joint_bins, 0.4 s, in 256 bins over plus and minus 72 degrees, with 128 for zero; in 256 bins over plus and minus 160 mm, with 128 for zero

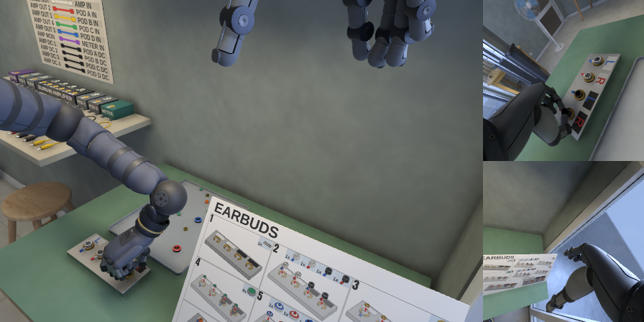R joints 120 33 -75 104 87 -103 69, 480 -100 582, 0 0 -100, 100 0 0, 96, tips 15 -12 123, 21 106 124, 4 106 125, -13 107 122, -28 104 102. L joints 41 48 -75 98 85 -95 -127, 318 245 29, 0 0 -100, 100 8 0, 4, tips 18 -32 107, 18 -60 108, 7 -44 68, -10 -41 61, -22 -40 55. Torso joints 779. Base. Camera 350 -301 618, 34 80 -49, 93 -37 6

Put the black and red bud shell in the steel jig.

128 128 128 128 128 128 128 255 128 128 128 128 128 128 128 128 128 128 128 128 128 128 128 128 127 128 127 127 129 127 0 128 128 128 128 128 128 128 128 128 128 128 128 128 128 128 128 128 128 128
